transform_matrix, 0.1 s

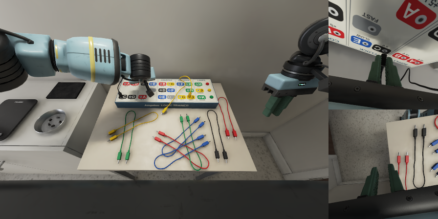R 414 -350 957, -30 -3 -95, -9 100 -1, 22. L 666 112 877, 63 15 -76, -25 97 -1, 11. Base. Head 0 54. Camera 200 0 1264, 59 0 -81, 0 -100 0
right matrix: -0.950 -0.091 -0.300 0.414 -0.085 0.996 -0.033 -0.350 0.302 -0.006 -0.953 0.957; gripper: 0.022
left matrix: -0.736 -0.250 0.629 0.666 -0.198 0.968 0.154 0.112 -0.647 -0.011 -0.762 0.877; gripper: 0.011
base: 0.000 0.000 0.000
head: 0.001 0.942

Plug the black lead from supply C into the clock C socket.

right matrix: -0.950 -0.091 -0.300 0.414 -0.085 0.996 -0.034 -0.350 0.302 -0.006 -0.953 0.957
left matrix: -0.740 -0.250 0.625 0.666 -0.197 0.968 0.155 0.112 -0.644 -0.008 -0.765 0.875; gripper: 0.000
